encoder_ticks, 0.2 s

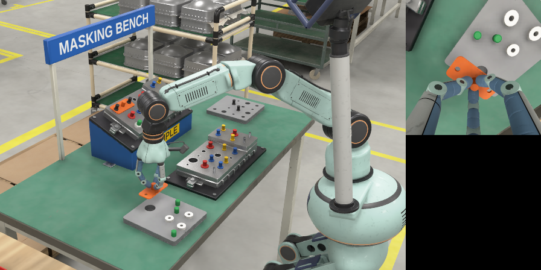R joints -53 44 55 -9 75 -42, 381 503 95, -1 0 -100, -12 99 0, 9, tips 0 -10 146, 11 6 146, -12 7 146. Torso joints 169. Base. Camera -379 1573 949, 43 -77 -46, -86 -51 4
1448,2544,2677,1946,2900,1568,9,0,-10,146,11,6,146,-12,7,146,169,0,0,2048

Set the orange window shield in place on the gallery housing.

1476,2459,2788,1948,2872,1544,0,0,-2,142,0,0,140,-1,1,140,169,0,0,2048
